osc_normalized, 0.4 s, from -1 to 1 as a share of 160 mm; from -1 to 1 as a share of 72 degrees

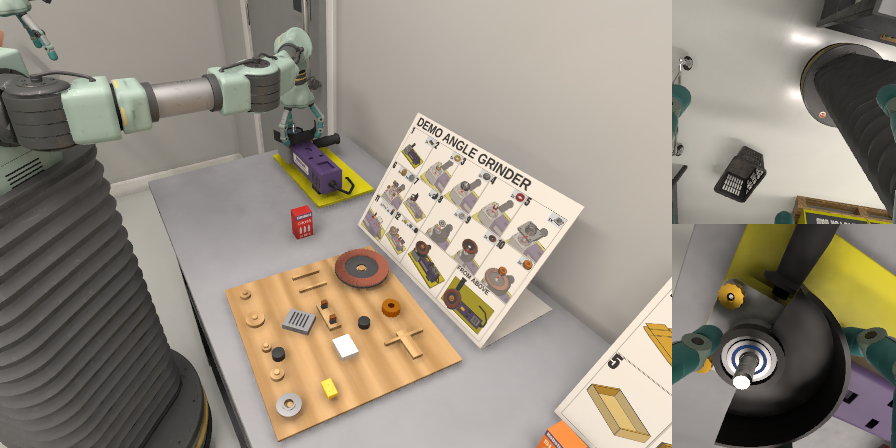R 610 -407 109, 0 0 -100, -68 -73 0, 93, tips 0 -58 146, 45 24 147, -47 25 147. L 392 227 337, 0 0 -100, 0 -100 0, 142, tips 0 82 147, 71 -41 147, -71 -41 147. Base. Camera -439 -868 663, 75 25 -61, 31 -95 0

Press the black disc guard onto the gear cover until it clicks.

[0.002, 0.005, -0.029, 0.000, 0.000, 0.000, -0.10, 0.000, 0.000, 0.000, 0.000, 0.000, 0.000, 0.000, 0.000, 0.000, 0.000, 0.000, 0.000, 0.000, 0.000, 0.000, -1.00, 0.000, 0.000, 0.000, 0.000, 0.000, 0.000, 0.000, 0.000, 0.000, 0.000, 0.000, 0.000]
